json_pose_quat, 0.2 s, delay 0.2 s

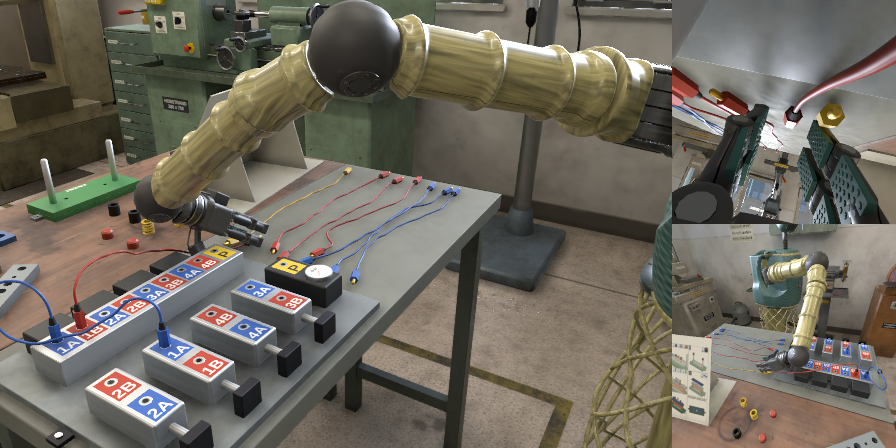R 495 -784 35, -82 -11 -56, 13 -99 0, 42. Camera 1036 171 548, -57 -71 -42, -77 63 -1
{"arm": {"position": [0.495, -0.784, 0.035], "rotation": [0.029, 0.882, 0.058, -0.466], "gripper": 0.042}}

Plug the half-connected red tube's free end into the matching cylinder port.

{"arm": {"position": [0.489, -0.791, 0.034], "rotation": [0.026, 0.883, 0.060, -0.465], "gripper": 0.064}}
